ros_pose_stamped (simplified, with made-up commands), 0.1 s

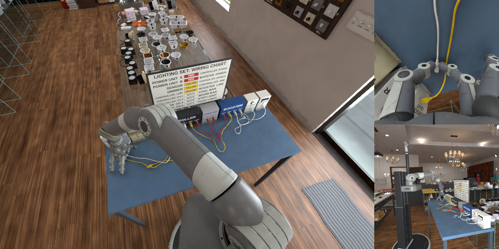R 438 581 23, 4 4 -100, -99 16 -4, 5, tips 0 -14 175, 30 114 166, 0 14 177, -30 114 166. Base. Head 5 54. Camera 13 163 970, 58 5 -81, 9 -100 0
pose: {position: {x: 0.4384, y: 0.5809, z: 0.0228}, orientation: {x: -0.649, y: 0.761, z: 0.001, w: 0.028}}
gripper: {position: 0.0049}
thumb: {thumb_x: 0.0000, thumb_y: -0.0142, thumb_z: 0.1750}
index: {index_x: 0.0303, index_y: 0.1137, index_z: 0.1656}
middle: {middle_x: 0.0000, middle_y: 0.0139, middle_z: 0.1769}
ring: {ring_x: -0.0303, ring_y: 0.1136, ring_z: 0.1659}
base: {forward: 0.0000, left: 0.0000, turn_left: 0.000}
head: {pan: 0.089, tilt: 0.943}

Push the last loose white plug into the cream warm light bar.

pose: {position: {x: 0.4380, y: 0.5804, z: 0.0210}, orientation: {x: -0.648, y: 0.761, z: 0.001, w: 0.027}}
gripper: {position: 0.0000}
thumb: {thumb_x: 0.0000, thumb_y: 0.0073, thumb_z: 0.1640}
index: {index_x: 0.0303, index_y: 0.1057, index_z: 0.1706}
middle: {middle_x: 0.0000, middle_y: -0.0190, middle_z: 0.1588}
ring: {ring_x: -0.0303, ring_y: 0.1057, ring_z: 0.1708}
